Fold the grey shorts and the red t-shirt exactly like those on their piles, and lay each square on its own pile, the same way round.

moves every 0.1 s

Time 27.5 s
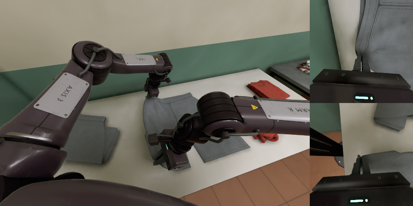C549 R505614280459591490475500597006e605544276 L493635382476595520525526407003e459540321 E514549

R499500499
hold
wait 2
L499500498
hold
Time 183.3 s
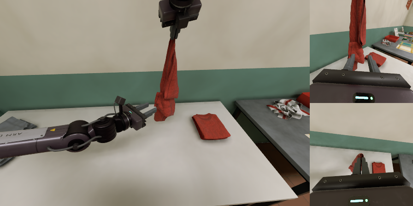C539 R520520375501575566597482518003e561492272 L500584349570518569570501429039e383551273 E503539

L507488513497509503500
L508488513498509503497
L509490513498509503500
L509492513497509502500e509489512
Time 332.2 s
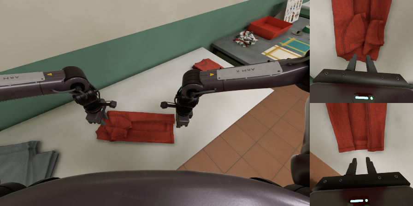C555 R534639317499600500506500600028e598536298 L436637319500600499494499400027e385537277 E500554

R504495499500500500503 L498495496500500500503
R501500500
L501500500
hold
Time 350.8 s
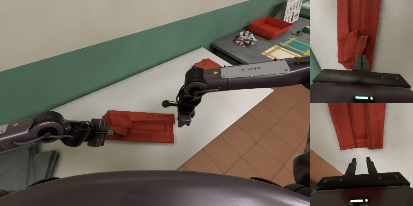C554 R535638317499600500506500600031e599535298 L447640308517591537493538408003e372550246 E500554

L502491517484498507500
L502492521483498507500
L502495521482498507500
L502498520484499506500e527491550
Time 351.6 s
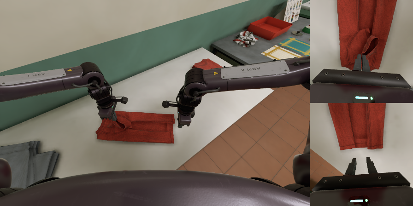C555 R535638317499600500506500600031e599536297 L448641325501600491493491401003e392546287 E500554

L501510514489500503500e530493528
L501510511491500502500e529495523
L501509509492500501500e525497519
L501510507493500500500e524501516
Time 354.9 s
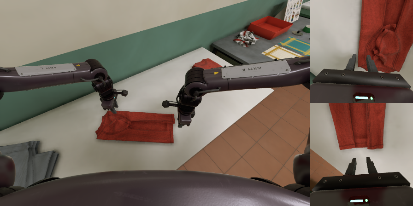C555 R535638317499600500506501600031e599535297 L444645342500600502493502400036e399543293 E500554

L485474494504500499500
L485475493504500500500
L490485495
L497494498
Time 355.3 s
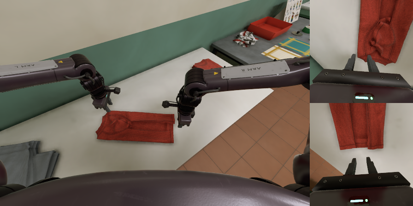C554 R535638317499600500506500600031e599535298 L439637341501600507493507400035e392539286 E500554

hold
hold
R500499499501500500500 L504500489499500500494
R499498499 L506502478499500500488
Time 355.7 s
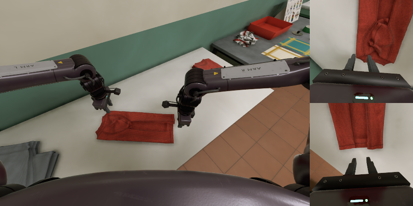C555 R535638317499600500506500600031e599535297 L440637337501600506493506400035e391539285 E500554

R499497499 L507503475498500501500
R499497499 L506505478497500501482
R500498499501500500500 L506507482
R500498500 L505508485498499500497
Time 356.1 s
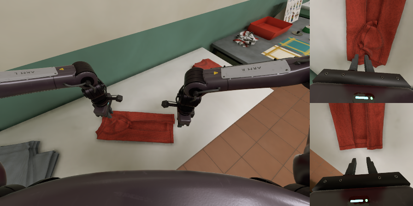C555 R535637317499600501506499600031e598535297 L442640329500600503494503400014e390540284 E500554

R499498499501500500500 L503508489498499500500
R499498499501500499503 L502510493498500500500
R499498499 L502515496e506504507
R499498499501500500500 L501519497
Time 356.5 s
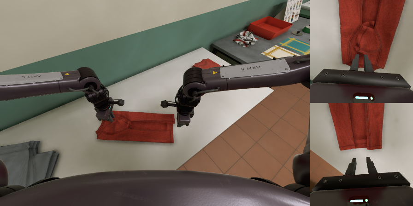C555 R534636317500600502506498600031e598534298 L443646327500600500494500400014e391542286 E500554

R499498499 L500520498
R499497499 L501519498
R499497499501500500500 L501515497
R499498499 L501508497
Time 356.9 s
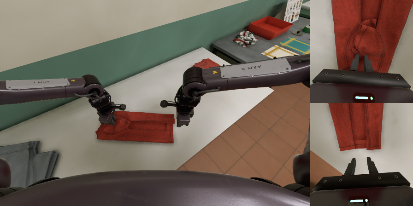C555 R533636317500600503506497600034e598534298 L443653326500600500494500400014e392545287 E500554

R499498499 L503496498
R500498499501500500500 L505487497
R500498499 L507481497
R500498499 L509481497
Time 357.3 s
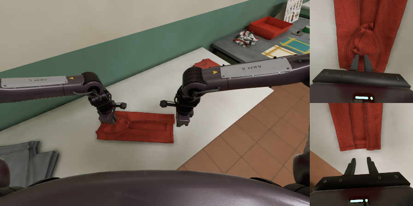C555 R533635317500600504506496600034e597534298 L445648325500600501494501400014e392544287 E500554

R499498499501500500500 L512487496
R499498499501500500503 L515495495
R499498500 L517500496e513498512
R500498500 L517503496
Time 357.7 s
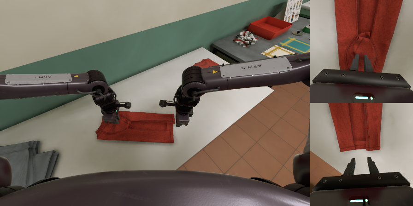C555 R532634317500600505506495600037e597533298 L452646324500600500494500400014e395542290 E500554

R500498499501500500500 L512507497
R499497499 L506511498
L502514499
R499498499501500500500 L501515499500500500503
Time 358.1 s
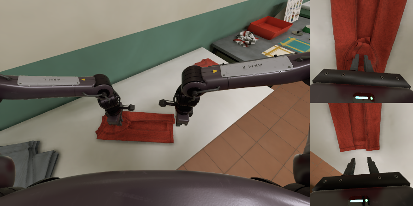C555 R532633317500600506506494600037e597533298 L454651323500600500494500400014e398545292 E500554

R499498499 L501511499501500500500
R499498499 L503504498502500500508
R499498498501500499500 L504496497502500500500
R499498498501500499503 L505491496502500500506
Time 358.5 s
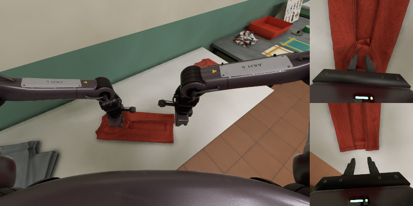C555 R531633317501600508506492600037e596532298 L455652323500600502494502400028e398546293 E500554

R499497499501500500500 L507486494503500500500
L508481493503500500506
R500498499 L509475492502500500500
R499498499501500500500 L511470491502500500506
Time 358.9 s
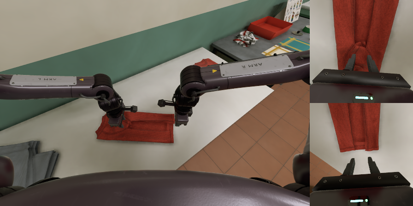C555 R531632317501600508506492599040e596532298 L459643320500600506494506400040e397543292 E500554

R499498499 L512465489502500500500e501484499
R499498499 L511464490502500500500e502481499
L507476493502500500500
hold
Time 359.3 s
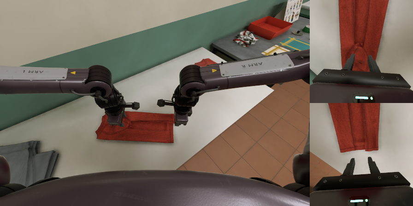C554 R530631318501600509506491599040e595532299 L463631317500600510494510401040e397536291 E500554

hold
hold
hold
hold
B500499502
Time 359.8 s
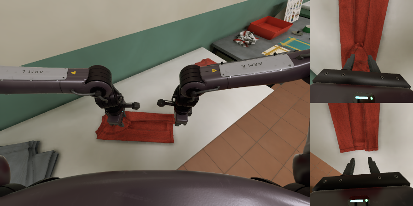C555 R530631317501600509506491599040e596532298 L463631317500600509494509401040e397536291 E500554

B500496507
B499491514
B498486521
R502499499 B498482528
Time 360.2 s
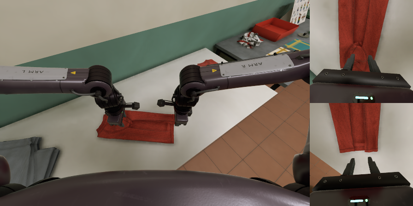C555 R531631317501600509506491599040e596532298 L463631317500600509494509401040e398536290 E500554

B498478535
B498474542
B498470549
B498467555
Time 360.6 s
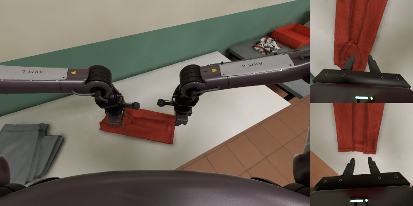C555 R531631318501600509506491599040e596532298 L463631317500600509494509401040e397536291 E500554

B498463560
B498460564
B498457568
B498455572
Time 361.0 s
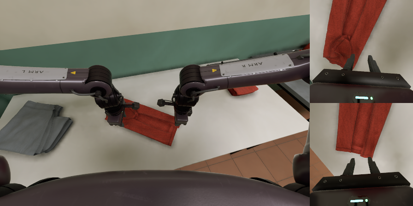C554 R531631318501600509506491599040e596532299 L463631317500600509494509401040e397536291 E500554

B498453576
B498452579
B498451581
B498449582
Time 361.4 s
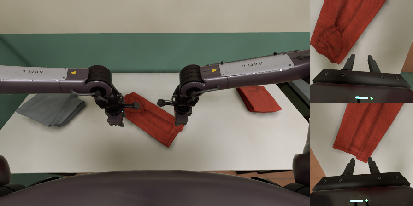C554 R530631318501600509506491599040e596532301 L463631317500600509494509401040e397536287 E500554

B498449582
B498449582
B498449582
B498450581
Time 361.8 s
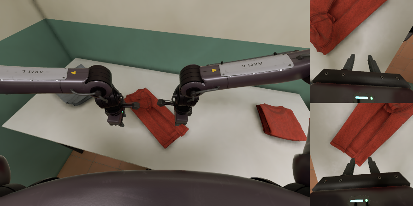C554 R530631318501600509506491599040e596532301 L463631317500600509494509401040e398536287 E500554

B498452579
B498454576
B498455572
B498457569
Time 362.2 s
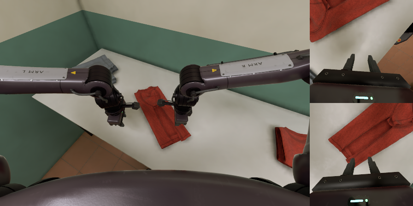C554 R531631318501600509506491599040e596532299 L463631317500600509494509401040e397536291 E500554

B498460564
B498463560
B498466555
B498470549
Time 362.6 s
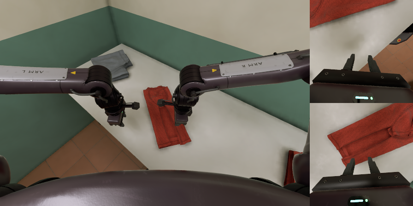C554 R530631318501600509506491599040e595532299 L463631317500600509494509401040e397536291 E500554

B498474542
B498479535
B499482529
B499486522
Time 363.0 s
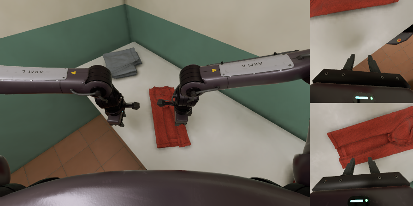C554 R530631318501600509506491599040e595532299 L463631317500600509494509401040e397536291 E500554

B499491515
B499496507
hold
hold
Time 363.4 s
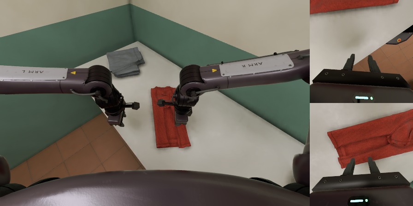C555 R530631318501600509506491599040e595532298 L463631317500600509494509401040e397536291 E500554

hold
hold
hold
R504500493500499501500 L510500493500499500500
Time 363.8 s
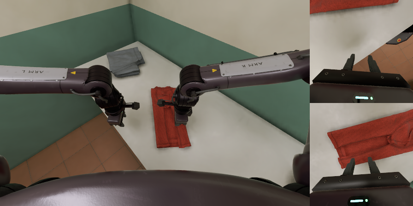C555 R531631317501600509506491599040e596532298 L463631317500600509494509401040e397536291 E500554

R508502488500498501500 L520500486500498499500
R511503484500497501500 L527500482500498499500
R512504482500497502503 L530501480500498499503
R513504481500497502500 L532502479500497498500
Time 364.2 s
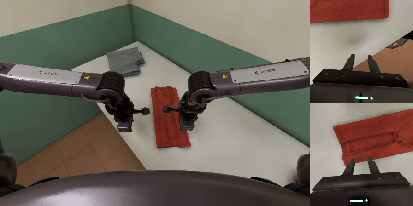C555 R534632311499600509502491600040e602533295 L473632310501600509497509400040e404537297 E500554

R513505481500497502504 L534503478500496498500
R512506480500496502500 L534505478500496498500e532504518
R511507481500495503505 L533506479500496498500e533504516
R510508482500495503500 L533506481500496498500e535504515
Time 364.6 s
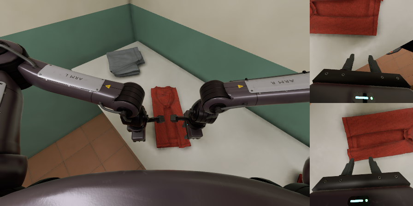C555 R540635303494599508496491600045e610535288 L490634300504599509504509401043e418539304 E500554

R509508483500496502500 L532507483500497498500e538497512
R506508486500496502500e511505489 L528508486500497498500e534497509
R504509489500497502500 L524508488500497498503
R502508492500498501500 L522508491500498498500
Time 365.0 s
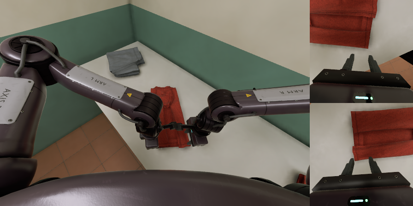C554 R543640297490599508491491599045e615538283 L502638294506599510509509401043e433539309 E500554

R502509492e505512496 L519511492500499498500
R501509493500500501500e506515495 L517511494500500498500
R500510494e505512495 L515511495
R500509495e502510499 L513511496
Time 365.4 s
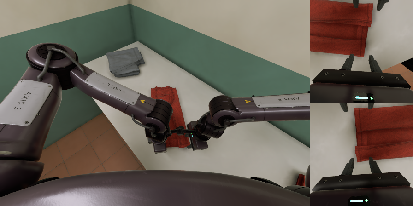C554 R543644295489599508491491599045e617543281 L509643292507599509510509401046e441544310 E500554

R500508496e500506501 L510511498501500498500
R499507497 L507510499
R498506497 L504508499
R498503498500500501500 L502504499
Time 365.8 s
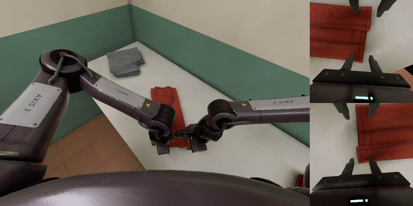C554 R543648294489599508491491599045e617546281 L513648292509599510510509401046e445548310 E500554

hold
R499499499500500500500
R499499499
hold
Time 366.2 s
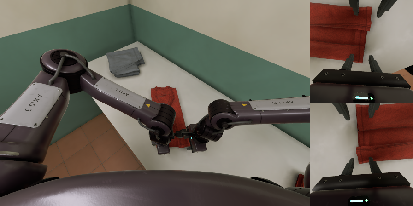C554 R543648294489599508491491599045e617546281 L513648292509599510510509401046e445548310 E500554

hold
R499499500
R498499500 L498499500
hold
R498500499 L498500499
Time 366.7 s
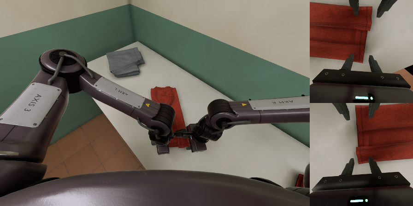C554 R543648294489599508491491599045e617546282 L512648292509599510510509401046e444548310 E500554

hold
hold
R499502499 L499502499
R499506499 L499506499
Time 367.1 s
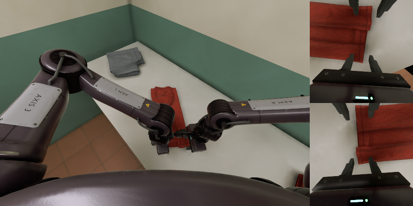C554 R543648294489599508491491599045e617546282 L512648292509599510510509401046e444548310 E500554

R499509498 L499509499
R499510498 L499510499
R499510498 L500511499499500499500
R498510498 L499511499
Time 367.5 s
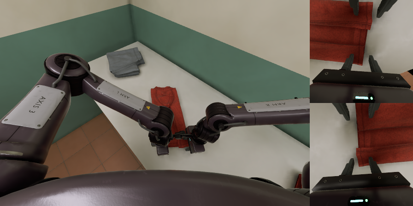C554 R543653294489599508491491599045e616549283 L512653292509599509510508401046e444551310 E500554

R498509499 L499509499
R499507499 L499507499
hold
L499502499
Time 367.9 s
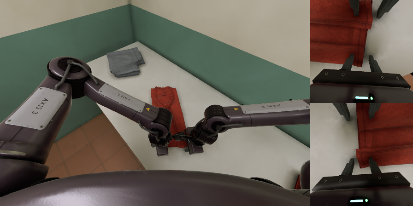C554 R542655294489599508491491599045e616551283 L512656292510599509510508401046e444553310 E500554

hold
hold
R500502499500500500483 L499502499501500500482
hold
hold
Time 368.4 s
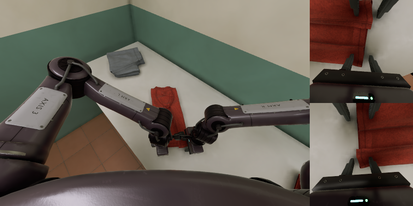C554 R543655294488599507491492599044e616551283 L512656292510599509510508401046e445553310 E500554

hold
hold
hold
hold
hold
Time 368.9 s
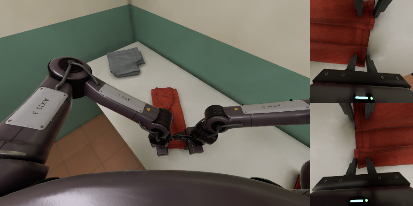C554 R543656294488599508491491599028e616551283 L512656292510599510510509401028e445553310 E500554

hold
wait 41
R500501499500500499490 L499501499499500500490
R500501499500500499490 L499501499499500500490
R499501499499500500490 L499501500500500500490
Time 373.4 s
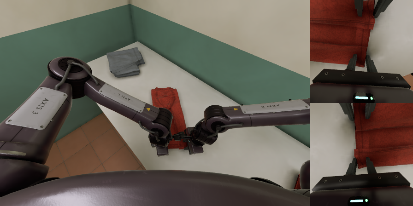C554 R543656294489599508490491599028e616551284 L512656292510599509510508401028e445553310 E500554

hold
hold
R500501498500500500497 L499502498499500500495
hold
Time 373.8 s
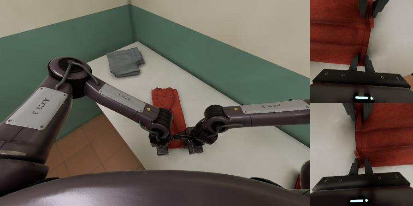C554 R542655294488599509491490599016e616551283 L512656293510599510510509401019e445553310 E500554

R500502498499500500497
hold
hold
L499502498500501500497
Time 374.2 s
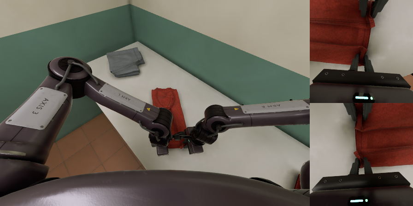C554 R542655294488599508491491599014e616551283 L513656293510599510510509401013e445553310 E500554

hold
R500502498500500499493 L499502498499500500493
R500502498500500499493 L499502498499500500493
R500502498 L498502498
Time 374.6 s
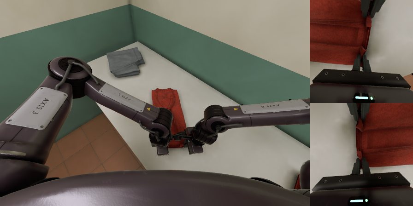C554 R542655294489599509491490599006e616551284 L513655293510599510509509401006e445553310 E500554

R500502498499500500500
hold
R500502498499500500490
hold
hold
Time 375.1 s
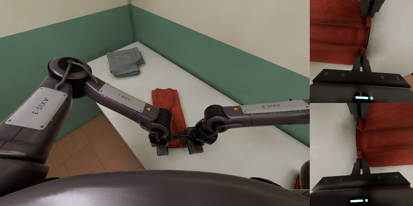C554 R542655294489599508490491599005e616551284 L513655293510599510509509401006e445553310 E500554

hold
R500502499
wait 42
R500498499501500500500 L498498498500500500500
R500493499502500500500 L498494499501500500500
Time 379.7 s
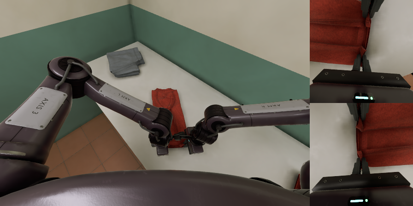C554 R542655294488599509491490599004e616550283 L512655292510599510509509401005e445553310 E500554

R500489500502500500500 L498489500503499500500
R499486501503500500500 L499485501503499500500
R499483501504500500500e502490498 L499482501503500501500e503486500
R500480502504500500500 L498481502504500501500e504485501
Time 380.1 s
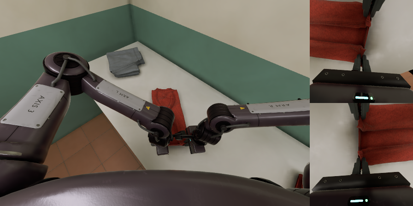C554 R542649294488598513491486599004e617547281 L512649293509599514510513401005e445549310 E500554

R500478503 L498479503e500485500
R499477505 L498477504
R498475506 L498474506
R498473507 L498473507499500500500
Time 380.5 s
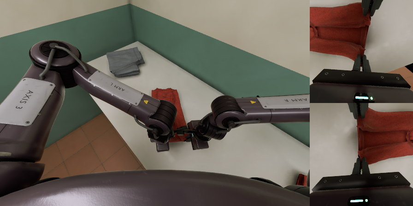C554 R542639297488598515491484598004e618542279 L512639295509598516510515402005e443542310 E500554

R498472509499500499500 L498473508
R498473510498500499500 L498473510498500500500
R498475510497500499500 L498475510497500499500e489478495
R497478510496500500500 L498478511496500499500e490473494
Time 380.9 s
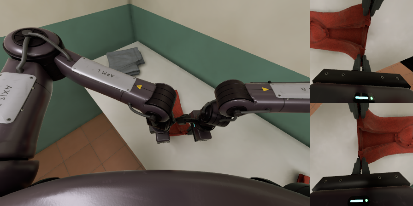C554 R542627301489599512491487599004e618536279 L511627300509599513510512401005e438534309 E500554

R497480510496500500500 L498480511496500500500e491481495
R498482511496499499500 L498482511496500500500e491489496
R498484511496499499500 L498484510496500500500
R498486510497500499500 L498486510497500499500
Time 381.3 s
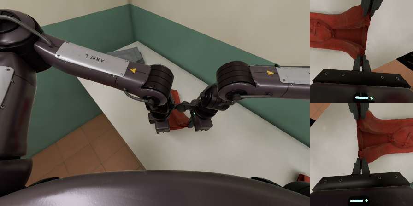C554 R541620306489599506490493599004e616532280 L511620304510599508510507401005e435527307 E500554

R498488508498500500500 L498488508498500499500
R498490506498500500500 L498491506498500500500
R499494503 L499494503
L499498500
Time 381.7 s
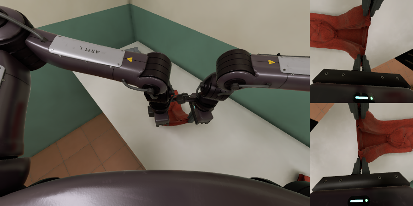C555 R541615309489599502490497599004e615530281 L511615308510599504510503401005e433526306 E500554

hold
hold
hold
hold
R499500499
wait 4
